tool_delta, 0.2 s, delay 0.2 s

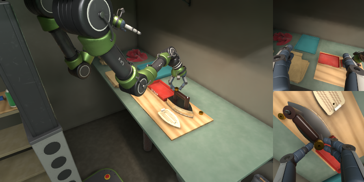R 232 604 942, -1 100 0, -99 -1 13, 25, tips 0 -22 145, 12 20 146, -12 20 146. L -44 287 1140, 65 58 50, 61 -1 -79, 126, tips 0 75 145, 12 -74 147, -12 -74 147. Base. Camera 1646, -2 55 84, 100 4 0

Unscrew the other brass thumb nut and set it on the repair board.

R500500499502499596479t500506501i500495500m500494501 L500500500500500500500 B500500500
